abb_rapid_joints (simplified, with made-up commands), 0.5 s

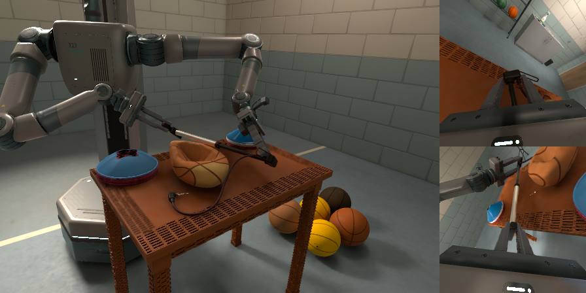R joints 50 -4 -91 126 -154 58 91, 232 332 709, -6 89 -46, 53 -36 -77, 17. L joints 73 111 -111 122 -16 -31 -21, 432 699 691, 82 32 -48, 57 -47 67, 50. Torso joints 471. Camera 1219 564 1021, -93 -2 -36, -4 100 4
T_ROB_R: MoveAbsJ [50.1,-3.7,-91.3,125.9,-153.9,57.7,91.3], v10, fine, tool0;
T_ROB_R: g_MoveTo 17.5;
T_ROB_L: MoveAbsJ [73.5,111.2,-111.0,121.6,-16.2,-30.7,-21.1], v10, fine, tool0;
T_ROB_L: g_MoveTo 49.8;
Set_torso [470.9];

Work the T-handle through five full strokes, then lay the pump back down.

T_ROB_R: MoveAbsJ [54.4,-9.2,-90.0,112.3,-146.7,49.4,87.1], v150, fine, tool0;
T_ROB_R: g_MoveTo 0.4;
T_ROB_L: MoveAbsJ [74.0,110.9,-111.2,120.5,-16.6,-31.1,-20.7], v30, fine, tool0;
T_ROB_L: g_MoveTo 40.2;
